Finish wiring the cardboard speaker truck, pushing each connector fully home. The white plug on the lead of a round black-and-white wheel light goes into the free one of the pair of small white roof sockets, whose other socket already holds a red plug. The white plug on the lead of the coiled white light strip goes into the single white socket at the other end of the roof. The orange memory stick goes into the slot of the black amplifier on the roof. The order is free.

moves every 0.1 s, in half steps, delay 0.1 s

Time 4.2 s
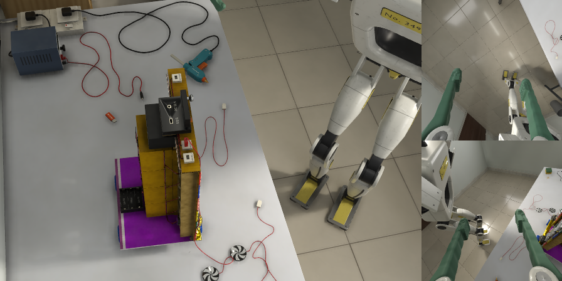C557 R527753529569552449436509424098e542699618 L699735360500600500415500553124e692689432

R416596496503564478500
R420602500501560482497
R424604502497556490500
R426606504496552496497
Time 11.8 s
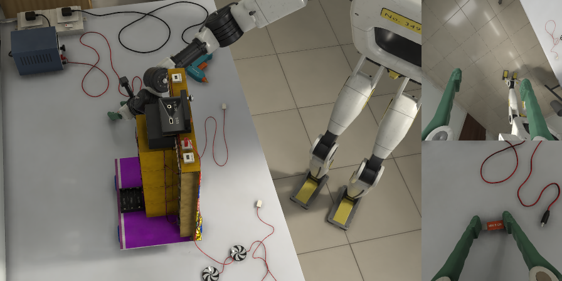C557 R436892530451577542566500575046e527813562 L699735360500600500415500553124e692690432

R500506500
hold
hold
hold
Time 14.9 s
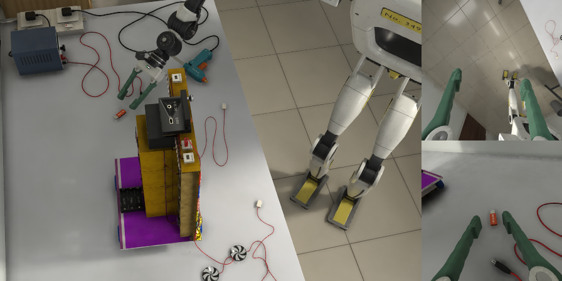C557 R444886534443552436426500567045e524786615 L699735360500600500415500553124e692690432

R491526490
R493520490500500500495
R496516492
R496510496
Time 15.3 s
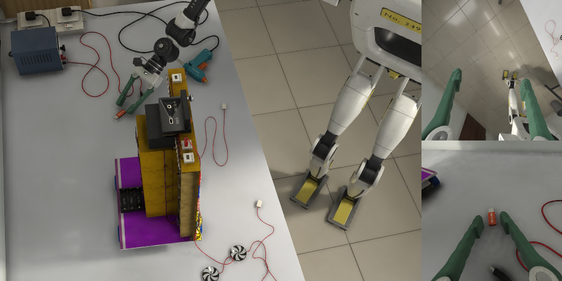C557 R442891532443551436425501567033e526793612 L699735360500600500415500553124e692690432

R498504498
hold
hold
R498500498
hold
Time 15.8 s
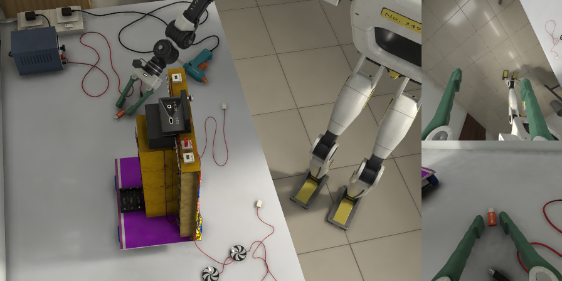C557 R441892532443551436426500567033e526794611 L699735360500600500415500553124e692690432

hold
R498502500
R498502500500500500467
hold
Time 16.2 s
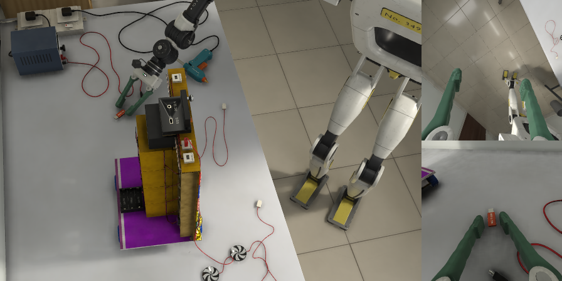C557 R441892532443551436426500567033e526794611 L699735360500600500415500553124e692690432

hold
hold
hold
hold
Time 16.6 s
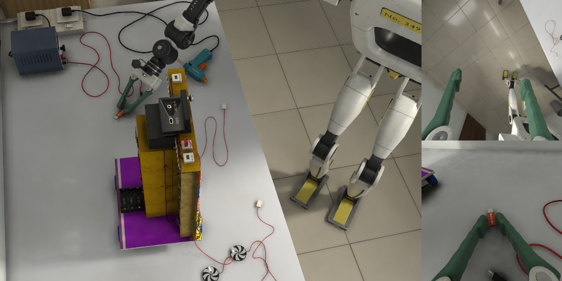C557 R441892532443551436426500567016e526795611 L699735360500600500415500553124e692690432

hold
R500500500
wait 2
R500494498 L500494500
R498480496498500500500e502488500 L502480502e504482504
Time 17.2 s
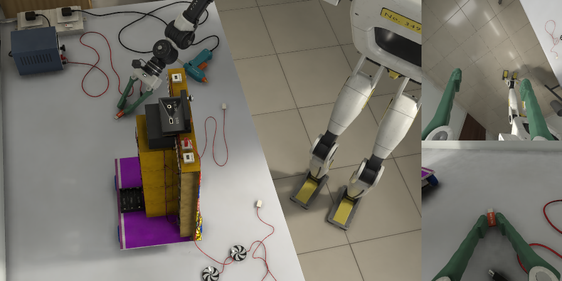C557 R441892532443552436426500567016e526794611 L699735360500600500415500553124e692690432

R496462496498500502500e506476502 L502462504498500500500e508466508
R496448496498500502500e508464504 L502448504e509456510
R500442498e506456508 L502442504498500502500e508458508
R498442496e506456508 L502442502e512456507
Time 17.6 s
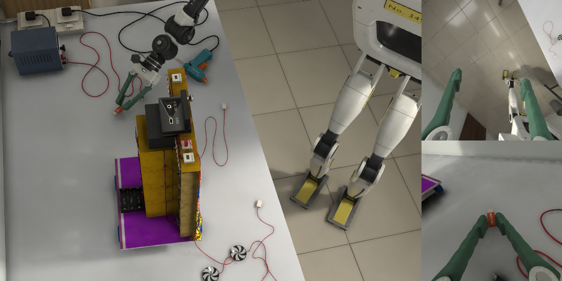C557 R440883531442550435426501567016e527789611 L700725361500600499415500553124e693684433

R498452498500500500500e508464504 L502452502e512460505
R500460498e510470499 L502460500e512466503
R500460498e510468499 L500458500e514466505
R500460500e512468501 L500460500e514468505
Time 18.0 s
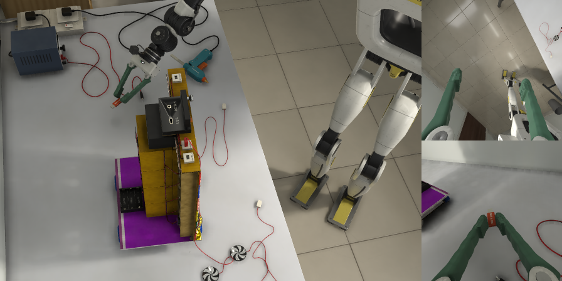C557 R440872530442549435426501567016e529781612 L700714362499600499415500553124e696675435

R502460502e512470501 L500462500e516472505
R502466504e514474499 L500466498e518478503
R504478506e516480495 L504458504496500502500e523472513
R507496510504500498500e518490491 L507458510494500502500e523470519
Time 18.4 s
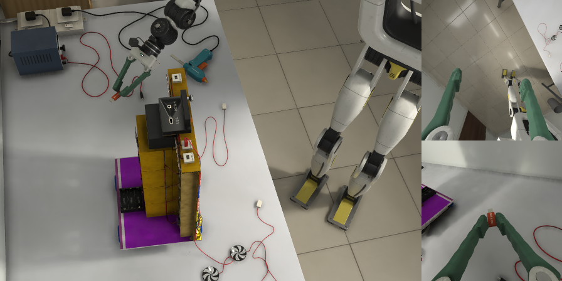C557 R440864530442549435426501567016e531774613 L700706362499600499415500553124e700669436

R507508510 L504474508496500502500
R504512508
hold
R494490492
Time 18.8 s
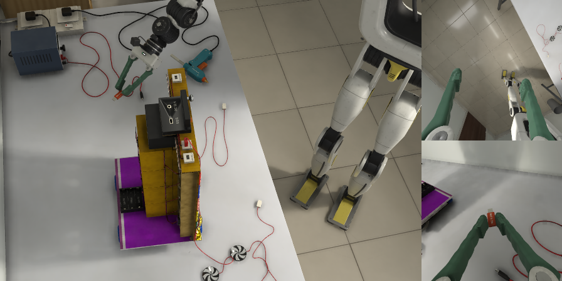C557 R442866533443551436425500567016e534774611 L701703363498600497415500553124e703666438

R496492496500500500500 L500492502
R500492498498502498500
R501476490494506494500
R499454480485514489500
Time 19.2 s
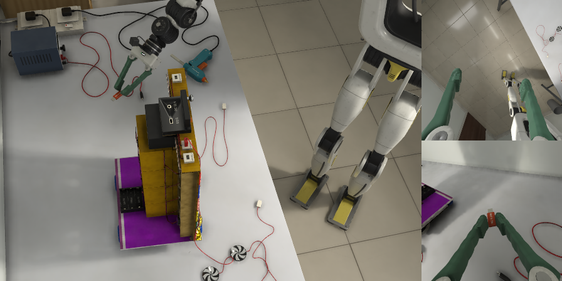C557 R441864531443551436426502568016e534773612 L701702363498600497415500553124e703665438

R498422464473526481500
R502396454465534476500
R503380450460540472500
R507376450460542472500
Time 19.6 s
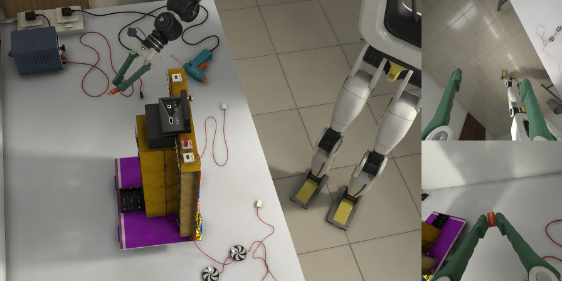C557 R441846523437547439444527578016e532766617 L701702363498600497415500553124e703665438

R509376449460546472500
R507376452461548474500
R508376454461548476500
R508376454461550476500
